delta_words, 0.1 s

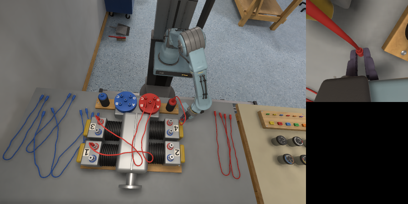R 284 852 331, -29 93 -21, -54 2 84, 13. Base. Camera 883, 9 88 46, 99 -10 0

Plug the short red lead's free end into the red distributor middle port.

R up 12 close 13 B500500500
